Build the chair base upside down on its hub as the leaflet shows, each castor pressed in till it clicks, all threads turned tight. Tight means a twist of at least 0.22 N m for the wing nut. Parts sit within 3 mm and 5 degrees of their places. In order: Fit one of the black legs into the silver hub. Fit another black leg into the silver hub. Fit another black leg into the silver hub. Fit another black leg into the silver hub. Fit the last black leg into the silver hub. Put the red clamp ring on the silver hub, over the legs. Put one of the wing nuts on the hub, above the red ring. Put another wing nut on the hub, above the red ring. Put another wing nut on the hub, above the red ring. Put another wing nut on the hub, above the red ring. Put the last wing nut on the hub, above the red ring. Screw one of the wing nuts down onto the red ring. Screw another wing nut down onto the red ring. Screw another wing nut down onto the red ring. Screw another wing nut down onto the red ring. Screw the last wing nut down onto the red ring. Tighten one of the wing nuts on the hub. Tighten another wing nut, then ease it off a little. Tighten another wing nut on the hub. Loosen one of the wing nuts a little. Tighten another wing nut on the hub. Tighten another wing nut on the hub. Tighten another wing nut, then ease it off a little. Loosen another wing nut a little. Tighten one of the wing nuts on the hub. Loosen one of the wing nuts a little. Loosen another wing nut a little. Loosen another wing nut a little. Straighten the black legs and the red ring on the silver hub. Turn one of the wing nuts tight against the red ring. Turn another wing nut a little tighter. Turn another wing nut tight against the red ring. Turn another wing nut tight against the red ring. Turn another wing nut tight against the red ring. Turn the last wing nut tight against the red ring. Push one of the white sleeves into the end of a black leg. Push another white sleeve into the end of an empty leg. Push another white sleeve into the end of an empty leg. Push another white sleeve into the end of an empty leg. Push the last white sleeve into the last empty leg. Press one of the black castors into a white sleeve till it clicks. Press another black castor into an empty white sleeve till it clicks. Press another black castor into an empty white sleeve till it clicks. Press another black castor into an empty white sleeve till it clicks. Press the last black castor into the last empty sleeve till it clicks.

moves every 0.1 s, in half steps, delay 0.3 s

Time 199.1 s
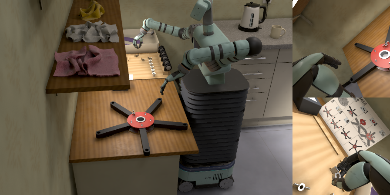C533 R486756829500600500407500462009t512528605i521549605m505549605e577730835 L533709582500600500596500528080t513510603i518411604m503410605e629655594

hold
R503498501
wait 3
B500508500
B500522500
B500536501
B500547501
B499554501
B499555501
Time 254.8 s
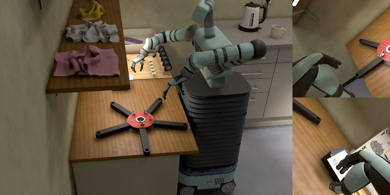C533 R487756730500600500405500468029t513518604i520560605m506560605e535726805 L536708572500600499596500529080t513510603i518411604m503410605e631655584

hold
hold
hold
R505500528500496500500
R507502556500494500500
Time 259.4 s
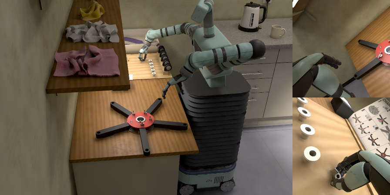C533 R496781824500600501424501434013t513525605i520550605m506550606e581718832 L535709573500600500596500529080t513510603i518411604m503410605e630655587

Rt502514496i499497498m499493498
Rt502514496i499495498
R502496499m499493497
R502492499t501512496
R502486499
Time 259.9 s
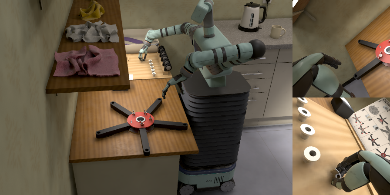C533 R496782824500600501424501434010t513527604i520549605m505550605e581718832 L535709573500600500596500529080t513510603i518411604m503410605e630655587

R502478499
R503458501e502466506
R503434501
R502418499
R502414499
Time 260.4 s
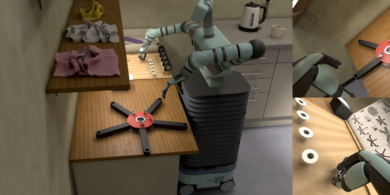C533 R496778824500600501424501435009t513528604i520549605m505550605e581716832 L535709574500600500596500529080t513510603i518411604m503410605e630655587

R501428497
R501446497t500511497
R502470499
hold
hold
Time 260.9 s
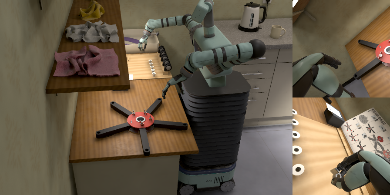C533 R496758824500600501424501435009t513528604i520549605m505550605e583703834 L535709573500600500596500529080t513510603i518411604m503410605e630655587

hold
B500501500
B500509500
B500523500
B499537499
B499548499
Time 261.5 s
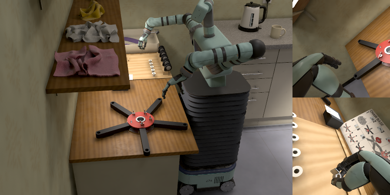C533 R496756824500600501424501434009t513527604i520549605m505550605e583701834 L535709573500600500596500529080t513510603i518411604m503410605e630655587

B499553500
Rt499512496 B499550500
R502500506 B499543499
B499530499
B500514500
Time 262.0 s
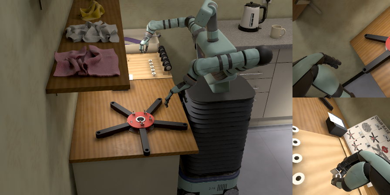C533 R499756803500600501424501434009t513527604i520549605m505550605e586701813 L538709552500600500596500529080t513510603i518411604m503410605e633655565

hold
hold
hold
hold
hold
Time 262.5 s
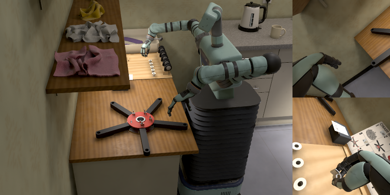C533 R501756790500600501424501435009t512528604i520549605m505550605e588701799 L540709539500600500596500529080t513510603i518411604m503410605e635655552

hold
hold
hold
R499498477
R497498446
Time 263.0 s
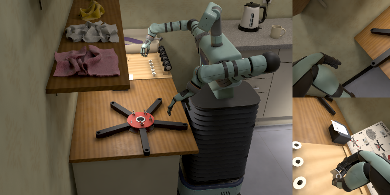C533 R501756790500600501424501435009t512528604i520549605m505550605e588701799 L540709539500600500596500529080t513510603i518411604m503410605e635655552

R496498423t502511496
R493498405500502500500
R490500393e467460494
R490500386e453450488
R491500385e450470488
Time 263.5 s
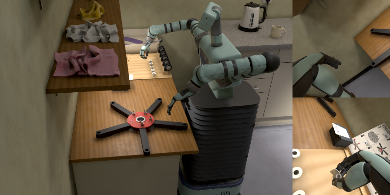C533 R500757780500600501424501435009t512528604i520549605m505550605e587699799 L540709539500600500596500529080t513510603i518411604m503410605e635655552

R491500385498502501500e454518493
R488498384e452562494 Le499496503
R487500383e444582490
R488500384e433586476
R488500384498502501500e424580463
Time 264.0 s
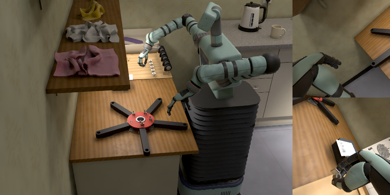C533 R497758752501600502423502436009t512528604i520549605m505550605e575692797 L540709539500600500596500529080t513510603i518411604m503410605e635657551

R487498383e421574452
R489498381e418568440
R490500383501502502500e418558430
R491500385e421550421
R490498386
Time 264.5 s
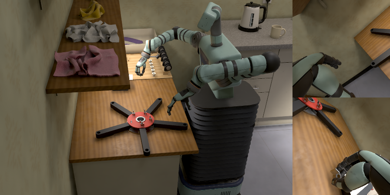C533 R493759717501600501422502437009t512528604i520549605m505550605e556714789 L540709539500600500596500529080t513510603i518411604m503410605e635655552

R490500386498502501500t500511497i499495498m500492496
R491502388
R491502388
R490500386
R490500386498502501500
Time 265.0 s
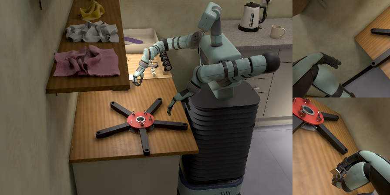C533 R489760684501600502421502438009t512528604i520549605m505550605e534727766 L540709539500600500596500529080t513510603i518411604m503410605e635655552

R489502389
R489502389
R489502389498502501500
R489502389
R490504390
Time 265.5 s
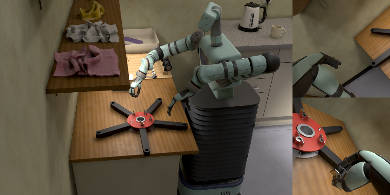C533 R486761651501600502421502439009t512527604i520548605m505549605e522730736 L540709539500600500596500529080t513510603i518411604m503410605e635655552

R491508395
R490512407498502501500
R491512424
R494514448
R495516472
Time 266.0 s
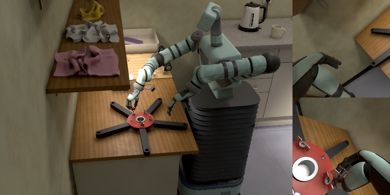C533 R483763619501600503420502440009t512527604i520548605m505549605e521726704 L540709539500600500596500529080t513510603i518411604m503410605e635655552

R498512489
Rt502512497
hold
hold
R501496504498500501500
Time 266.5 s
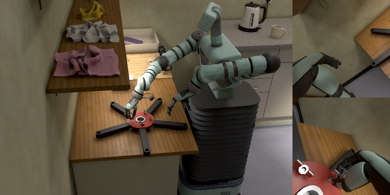C533 R481767606501600503420502440009t512527604i520548605m505549605e526723689 L540709539500600500596500529080t513510603i518411604m503410605e635655552

hold
R502500503501498502500
R503506501504494502500
R503506501503494501500
R502504503
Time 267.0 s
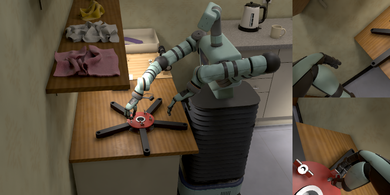C533 R481767606500600502420501440009t513527605i520548605m505549605e526723690 L540709539500600500596500529080t513510603i518411604m503410605e635655552

R502502503
R502500503
hold
hold
hold
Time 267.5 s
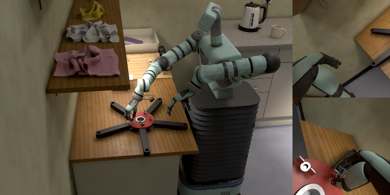C533 R481769606499600503422502438009t513527605i520548605m505549605e526724689 L540709539500600500596500529080t513510603i518411604m503410605e635655552

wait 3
R502496503
hold
hold
R502498503501498502500
R501500502504498502500
R503502501503498501500
R504502502
R502504503
R502506503
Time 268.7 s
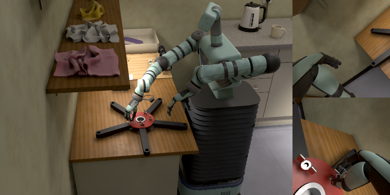C533 R481770606499600505422502437009t513527605i520548605m505549605e526724688 L540709539500600500596500529080t513510603i518411604m503410605e635655552

R502504503
R502500503e497494499
R502498503t500512496m500493497e494492499
Re499496498
hold
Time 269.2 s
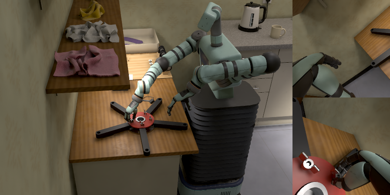C533 R481772606499600505423502437009t513527605i520549605m505549605e527724688 L540709539500600500596500529080t513510603i518411604m503410605e635655552

hold
Rt499509497i499496499m500495498
Rt500503499i500499499m500498499
Rt500499500i500501500m500501500
Rt500499500i500501500m500501500
Rt500498500i500502500m500502500
Rt500498500i500502500m500502500
Rt500495500i500506500m500506500
Rt500493500i500509500m500508500
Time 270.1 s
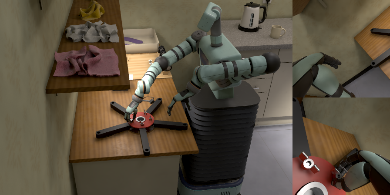C533 R481772606499600505423502437013t513525605i520551605m505552605e526723689 L540709539500600500596500529080t513510603i518411604m503410605e635655552

Rt500495500
hold
hold
hold
hold
hold
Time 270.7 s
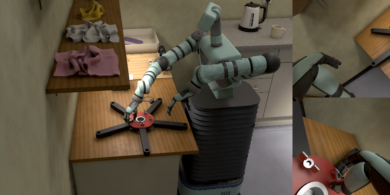C533 R481772606499600505423502437029t513519605i521560605m505560605e526723689 L540709539500600500596500529080t513510603i518411604m503410605e635655552

R501490502
R502482503
R502472503
R503464501t500497500i499502501m500502500
R502466503498500501500t500492500i499508501m500508500
R500474507497498502500t500487500i500513500m500513500
R495484513493494505500t500483500i500516500m500516500
